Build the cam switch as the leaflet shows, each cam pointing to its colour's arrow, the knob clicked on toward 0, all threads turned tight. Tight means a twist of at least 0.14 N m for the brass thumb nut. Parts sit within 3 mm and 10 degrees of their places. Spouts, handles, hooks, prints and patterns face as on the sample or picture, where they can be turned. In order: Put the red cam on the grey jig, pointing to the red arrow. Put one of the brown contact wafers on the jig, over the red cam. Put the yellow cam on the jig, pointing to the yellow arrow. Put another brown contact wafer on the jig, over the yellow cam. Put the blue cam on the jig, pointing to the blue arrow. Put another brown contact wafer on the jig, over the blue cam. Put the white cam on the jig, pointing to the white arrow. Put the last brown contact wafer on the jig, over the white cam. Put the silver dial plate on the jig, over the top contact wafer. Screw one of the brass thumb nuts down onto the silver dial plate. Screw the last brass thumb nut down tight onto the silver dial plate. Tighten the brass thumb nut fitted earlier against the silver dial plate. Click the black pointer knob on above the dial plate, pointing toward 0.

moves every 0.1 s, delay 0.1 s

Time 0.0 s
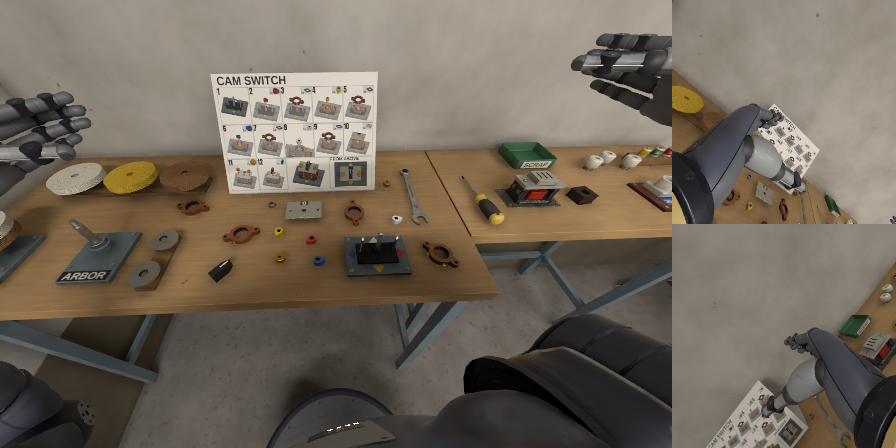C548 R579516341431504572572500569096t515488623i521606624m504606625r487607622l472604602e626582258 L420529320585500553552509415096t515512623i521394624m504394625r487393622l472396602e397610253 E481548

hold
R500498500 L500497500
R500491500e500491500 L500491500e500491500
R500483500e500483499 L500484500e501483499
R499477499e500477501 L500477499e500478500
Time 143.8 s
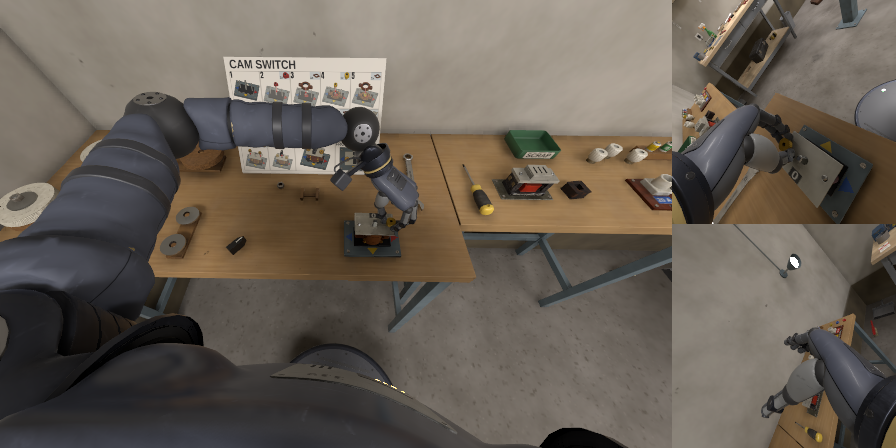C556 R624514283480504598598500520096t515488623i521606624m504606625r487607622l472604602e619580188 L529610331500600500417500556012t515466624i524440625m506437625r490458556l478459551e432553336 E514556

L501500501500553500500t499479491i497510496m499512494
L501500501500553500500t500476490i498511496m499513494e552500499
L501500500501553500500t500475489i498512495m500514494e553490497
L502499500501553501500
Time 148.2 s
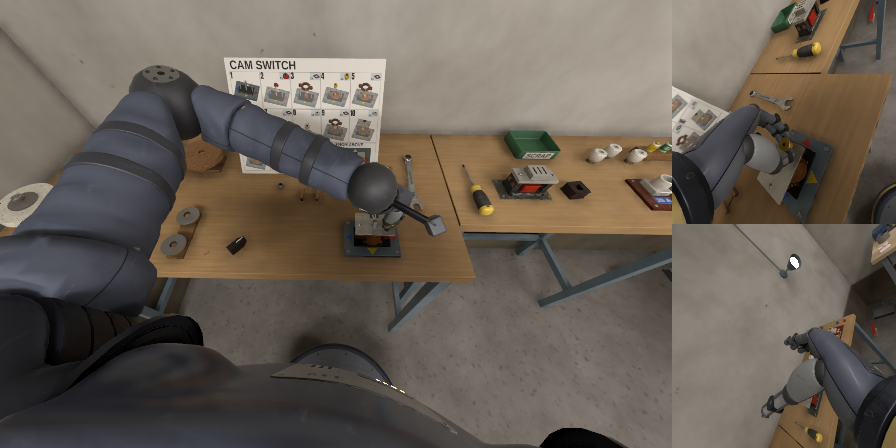C556 R624514283480504598598500520096t515488623i521606624m504606625r487607622l472604602e619580188 L530611330499600500431499428013t516466623i524438624m506437625r491459561l479460555e440545337 E514556

L499500499500543500500t501478491i498509497m499512495r500500497l500499498e480480496
L499500500499538500500t501477490m500513494r500499497l500499498
L500500500499533500500t500478491i498510496l500499498
L500500501500531499500r500499498l500499498
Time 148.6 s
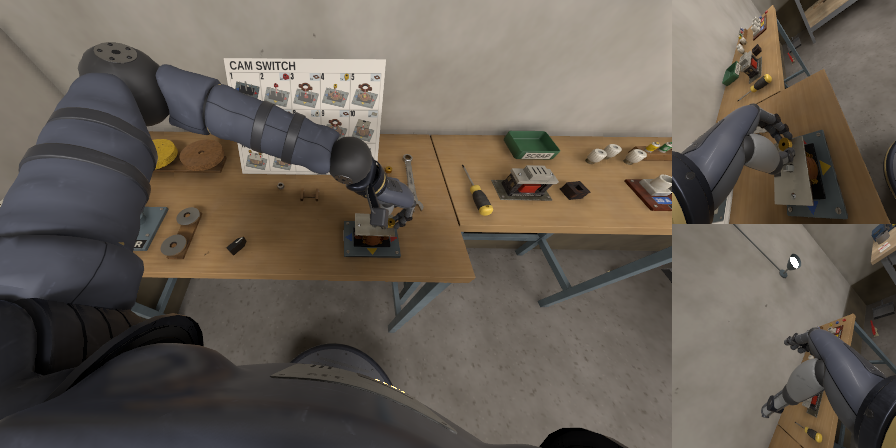C556 R624515283480504598598500520096t515488623i521606624m504606625r487607622l472604602e618580187 L529611330499600500402499481012t517465623i524438625m505437625r490459558l478459552e430538335 E514556

L500499501500531499500e497518501
L500499500500533500500e497542503
L500499500500535500500t499478491r499499499
L500500501500539500500
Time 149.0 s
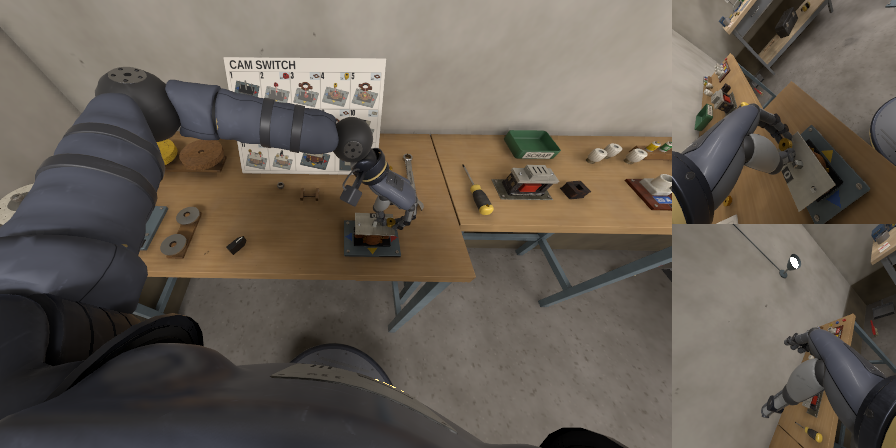C556 R624514283480504598598500520096t515488623i521606624m504606625r487607622l472604602e619580188 L529611331499600500404499528012t517465623i523438624m506437625r490458556l478458551e429545335 E514556

L500500501500545500500
L500499501500550500500
L501499501500553500500
L501499500500553501500e551503499
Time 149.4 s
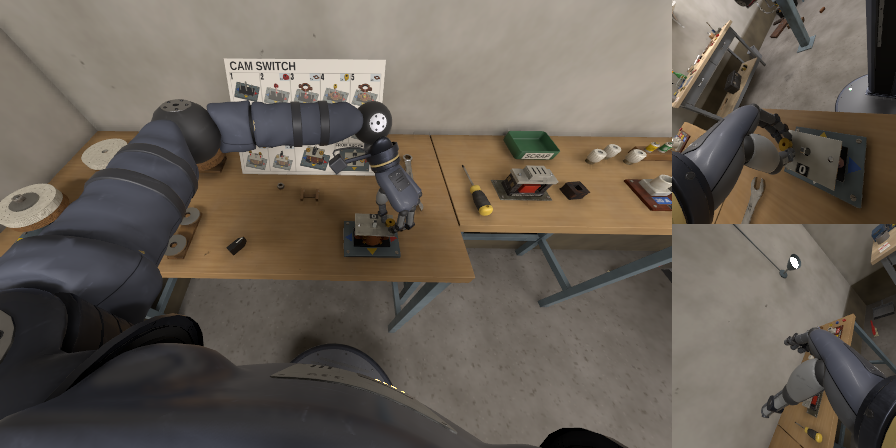C556 R624515283480504598598500520096t515488623i521606624m504606625r487607622l472604602e618580187 L529611331500600500443500582012t517465623i523438624m506437625r489458556l478458551e440556336 E514556

L501499500500553501500
L501499500500553501500t498478491i499509497r500499500e552494493
L501499500501553501500
L501499499501548501500
